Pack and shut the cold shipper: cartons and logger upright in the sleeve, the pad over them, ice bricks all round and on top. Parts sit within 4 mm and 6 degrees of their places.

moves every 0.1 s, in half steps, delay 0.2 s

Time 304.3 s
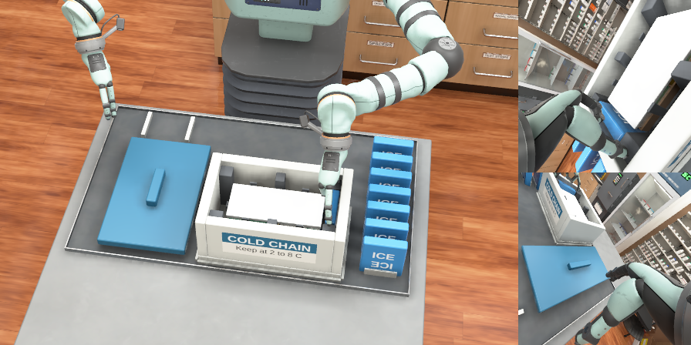C549 R410839594500600500529500404081t513484601i517593603m503595603e379790686 L534855537520598503525492597064t512505605i516471561m503386598e595812599

Lt501500500
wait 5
L503478503
L504458504
L512448513501510501500
L521452524500520500500
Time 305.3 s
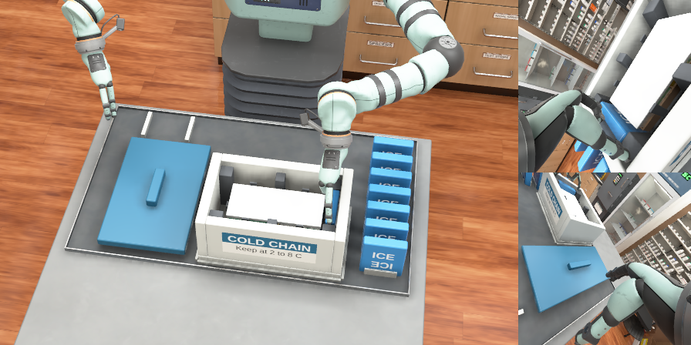C549 R410839594500600500529500404081t513484601i517593603m503595603e379790686 L534851537519598503525492597064t513505605i516471561m503386598e595810599

L531472531500528500500
L535492536501534501500
L536498537501536501500
L536500537500536500500
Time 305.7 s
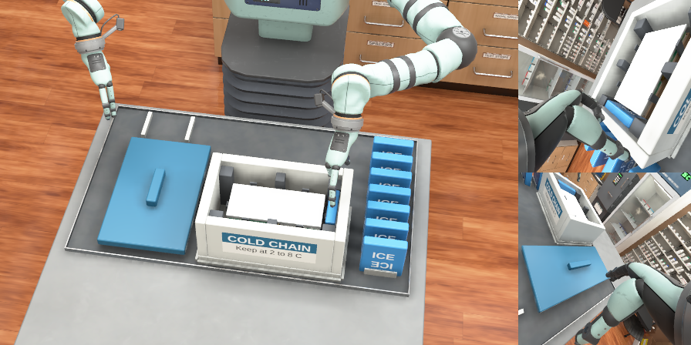C549 R410839594500600500529500404081t513484601i517593603m503595603e379790686 L540845543519598499544492590064t513505605i516471561m503386598e605808604

L536502537500534500500
L536502537501534501500
L536500537501536501500
L535500539501536499500
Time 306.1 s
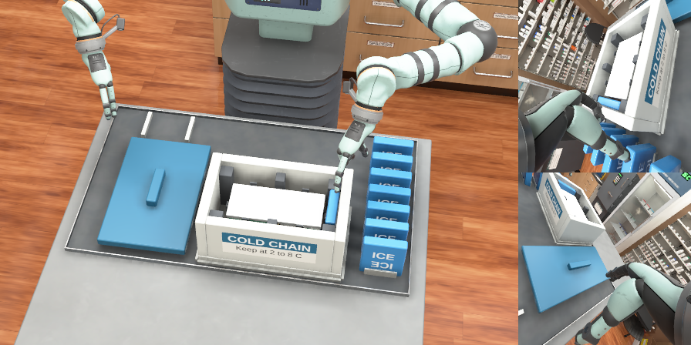C549 R410839594500600500529500404081t513484601i517593603m503595603e379790686 L547846551518598494566493575064t513505605i516471561m503386598e616809611

L536502537501534499500
L536502537501534501500
L536500537501536501500
L536500537501536499500
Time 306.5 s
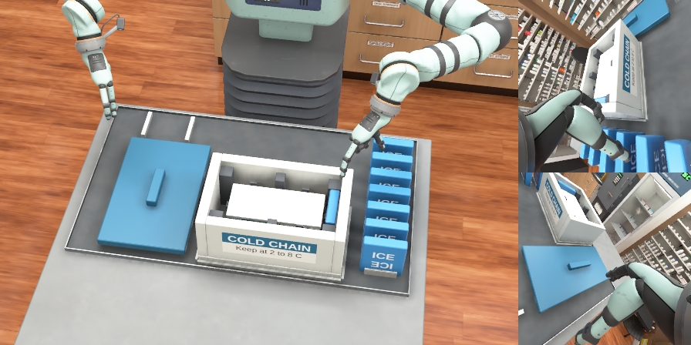C549 R410839594500600500529500404081t513484601i517593603m503595603e379790686 L554846558516598490582493557064t513505605i516471561m503386598e623809618

L535502539501534499500
L535502539503534500500
L536502537501536501500
L536500537500536500500
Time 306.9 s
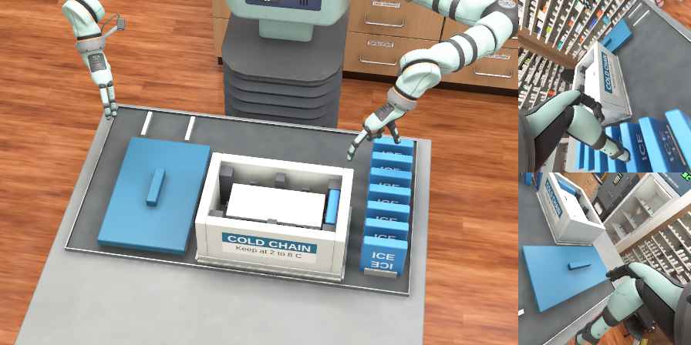C549 R410839594500600500529500404081t513484601i517593603m503595603e379790686 L561847566513598486594492533064t513505605i516471561m503386598e631808626

L536500537501534499500
L536500537501536499500
L536502537501536501500
L533504537501534501500
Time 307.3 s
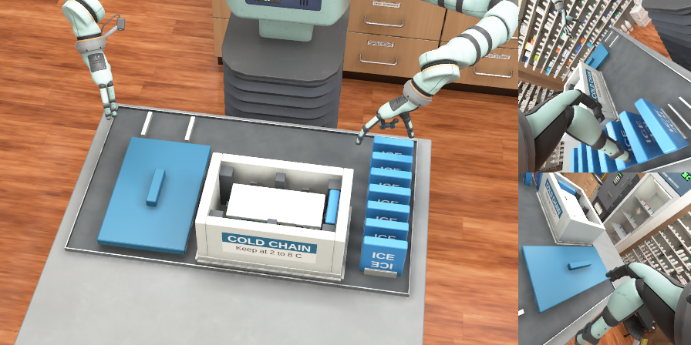C549 R410839594500600500529500404081t513484601i517593603m503595603e379790686 L570848575508598483600492503064t513505605i516471561m503386598e636805636

L532510536500534500500
L531518531501530499500
L520528522501518499500
L509532510501508499500
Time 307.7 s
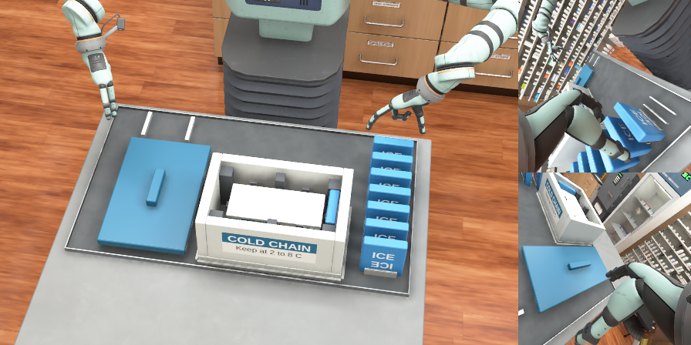C549 R410839594500600500529500404081t513484601i517593603m503595603e379790686 L577850582503598482597493478064t513505605i516471561m503386598e639804642

L503520503
L500506503
hold
hold
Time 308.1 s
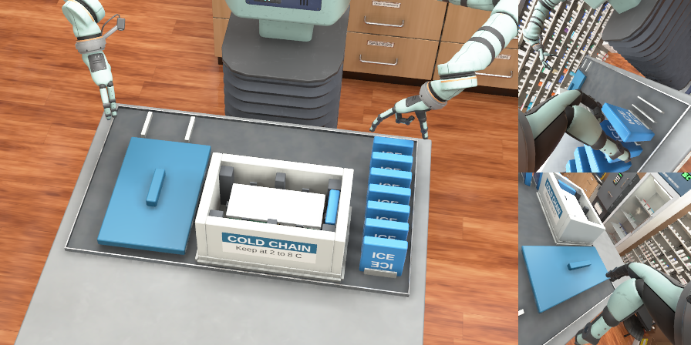C549 R410839594500600500529500404081t513484601i517593603m503595603e379790685 L578855583503598483597493475064t513505605i516471561m503386598e639805642

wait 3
L499498501
hold
L499496501
hold
